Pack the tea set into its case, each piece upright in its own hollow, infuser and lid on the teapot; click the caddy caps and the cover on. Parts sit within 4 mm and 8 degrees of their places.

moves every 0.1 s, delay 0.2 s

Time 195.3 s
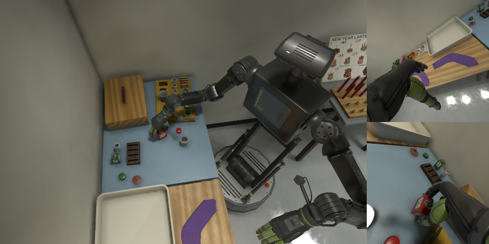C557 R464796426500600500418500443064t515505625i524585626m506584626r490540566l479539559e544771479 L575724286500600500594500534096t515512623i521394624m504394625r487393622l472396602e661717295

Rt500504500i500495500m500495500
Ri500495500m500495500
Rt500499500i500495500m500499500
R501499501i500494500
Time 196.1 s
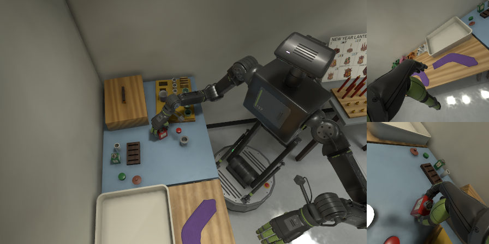C557 R464796426500600500418500443054t515507625i524576626m506576626r490540566l479539559e544771479 L575724286500600500594500534096t515512623i521394624m504394625r487393622l472396602e661717295

Rt501519498i499490499m500489498r500500497
R500498501r500500497l501501498
R500493501m500489497l500500498
R500485501t500519498r500500497l500500498
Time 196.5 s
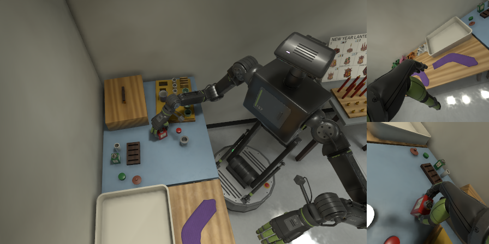C557 R464796426500600500418500443051t516510624i523576626m506576626r490540562l479540556e544771479 L575724286500600500594500534096t515512623i521394624m504394625r487393622l472396602e661717295

R500471502l500500498
R500459507
R500452519500501500500r500501498l500501498
R501452531499503499500
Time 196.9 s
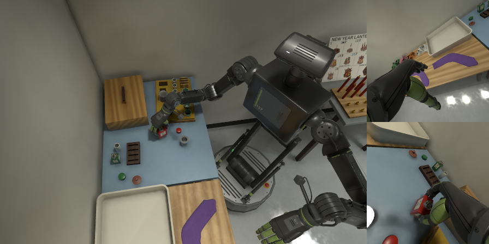C557 R464790426500600500418500443051t516510625i524576626m506575626r490540559l479540554e541770479 L575724286500600500594500534096t515512623i521394624m504394625r487393622l472396602e661717295

R501465546499505499500
R500480557500508500500r500501499l500501499e506494522
R500492562501509500500e514497521
R500497562500510499500
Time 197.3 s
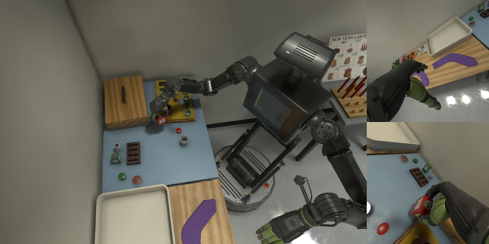C557 R464771438500600499415499447051t516510625i524576626m506575626r490541557l478541552e536765486 L575724286500600500594500534096t515512623i521394624m504394625r487393622l472396602e661717295

R499499562500511499500r500501499
R499500561500512500500
R500499562501512500500
R501499562501512500500
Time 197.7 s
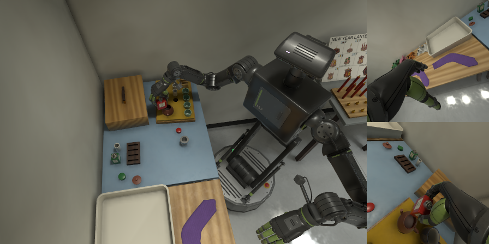C557 R463769465500600499408500460051t516510625i524576626m506575626r490542556l478542551e543764494 L575724287500600500594500534096t515512623i521394624m504394625r487393622l472396602e661717295

R500499562501512500500
R500500562501511500500
R500501562501510500500
R500504560500509500500
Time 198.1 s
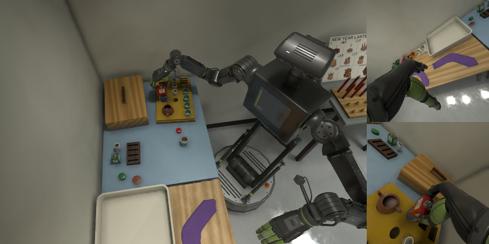C557 R463769491500600499403500477051t516510625i524576626m506575626r490542556l478542551e548762500 L575724287500600500594500534096t515512623i521394624m504394625r487393622l472396602e661717295

R500513553500507500500
R500523542501505500500
R500529527
R500529513
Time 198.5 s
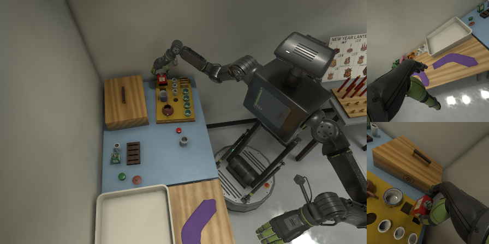C557 R462772517500600499401500490051t516510625i524576626m506575626r490542556l478542551e549759505 L575724287500600500594500534096t515512623i521394624m504394625r487393622l472396602e661717295

R501522504
R501514500
R501506499
hold
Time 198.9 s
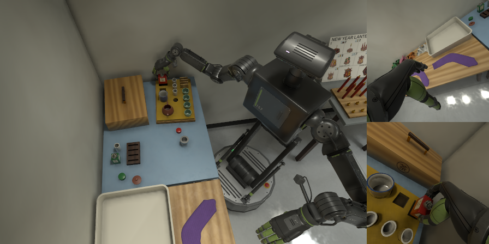C557 R462784525500600499400500492051t516510625i524576626m506575626r490542556l478542551e551760504 L575724287500600500594500534096t515512623i521394624m504394625r487393622l472396602e661717295

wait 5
R500499499
hold
R501498499
hold
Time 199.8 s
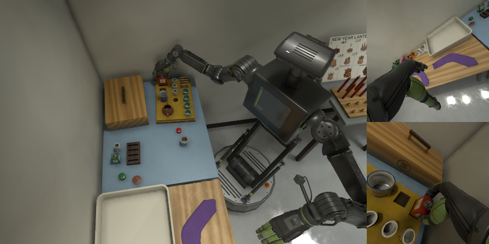C557 R462786524500600500400500492051t516510625i524576626m506575626r490542556l478542551e552761504 L575724287500600500594500534096t515512623i521394624m504394625r487393622l472396602e661717295

hold
R501499500501500501500
R502499498505499504500
R503498496510499507500
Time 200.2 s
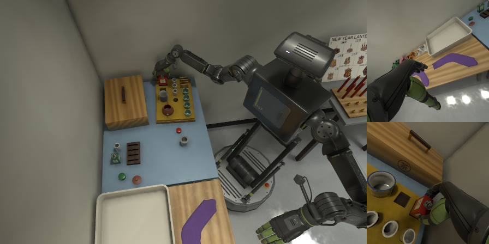C557 R462786524500600500400500492051t516510625i524576626m506575626r490542556l478542551e552761504 L575724287500600500594500534096t515512623i521394624m504394625r487393622l472396602e661717295

R503498496509500506500
R503499496506500505500
R501501498
R501502499
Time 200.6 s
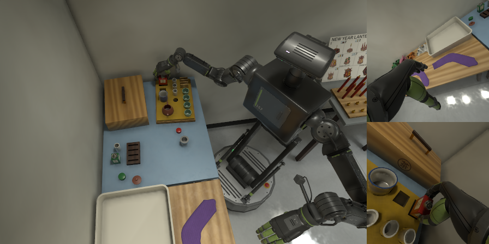C557 R462785523492599511401493491051t516510625i524576626m506575626r490542556l478542551e556764501 L575724287500600500594500534096t515512623i521394624m504394625r487393622l472396602e661717295

R501501499
R502501499
R502501499
R503500498
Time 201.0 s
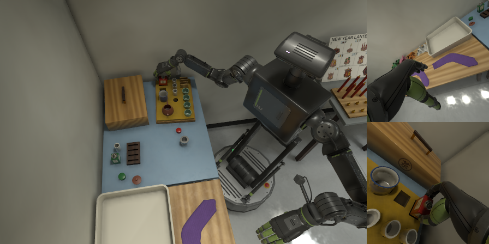C557 R463786523490599512401491491051t516510625i524576626m506575626r490542556l478542551e558765500 L575724287500600500594500534096t515512623i521394624m504394625r487393622l472396602e661717295

R502501499
R500502500499500499500
R499503502497500497500
R498503503495500496500
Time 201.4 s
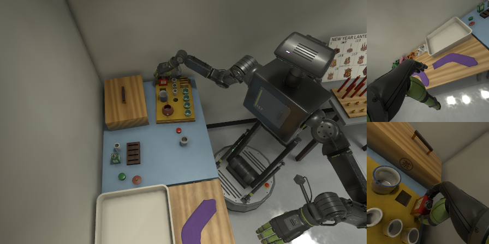C557 R463787522490599512401491491051t516510625i524576626m506575626r490542556l478542551e559765500 L575724287500600500594500534096t515512623i521394624m504394625r487393622l472396602e661717295

R498503504495500496500
R498503504495500497500
R498504503495500497500
R498503502496500497500t502519498
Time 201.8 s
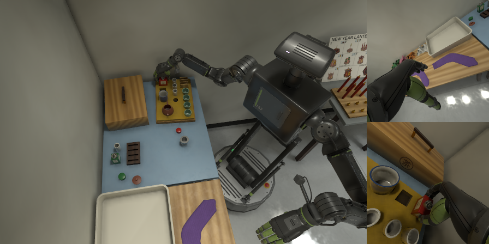C557 R462789523496600506400496491051t515510625i524576626m506575626r490542556l478542551e556764501 L575724287500600500594500534096t515512623i521394624m504394625r487393622l472396602e661717295

R499503501
R501504500500500500500
R501504500
R501503500
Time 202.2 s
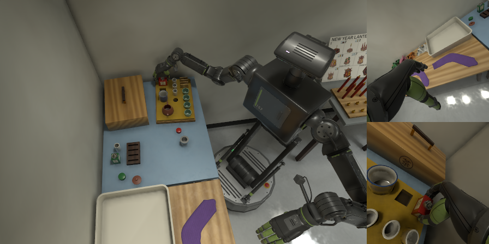C557 R462791524499600501400499491051t516510625i524576626m506575625r490542556l478542551e553762502 L575724287500600500594500534096t515512623i521394624m504394625r487393622l472396602e661717295

R500502500
R501502500
hold
hold
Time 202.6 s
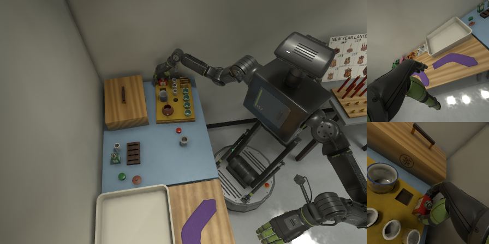C557 R462793524499600501400499491051t516510625i524576626m506575625r490542556l478542551e553763502 L575724287500600500594500534096t515512623i521394624m504394625r487393622l472396602e661717295

R501501500t500511499i500495499m500494499
R501500500t500501500i500499500m500499500
R501499500t500498500i500502500m500502500
Rt500496500i500504500m500504500
R501498500t500492500i500513500m500513500r500499502l500499501
R500497500t499488500i500517500m500517500r500499504l500498504
R500491500t499495500i500512500m500513500l501497504
R501485498t499500500m500505499r500499506l501499505
